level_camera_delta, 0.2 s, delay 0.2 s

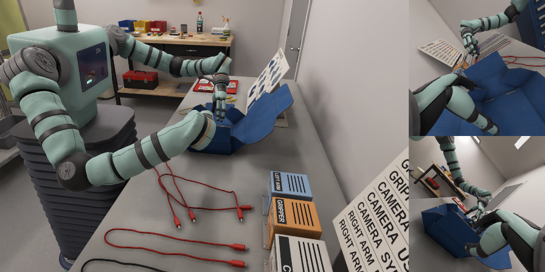R 10 376 671, 11 85 51, 19 -52 83, 32, tips 13 20 104, 18 67 106, 4 62 105. L 48 409 862, -14 98 -17, -20 14 97, 81, tips 13 9 104, 18 -87 105, 3 -87 105. Base. Camera 532, 0 50 86, 100 -1 0

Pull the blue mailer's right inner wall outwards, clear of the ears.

R500501499500500500505t500495501i500497500m500502500 L502499474517519483500i500500500m500500500
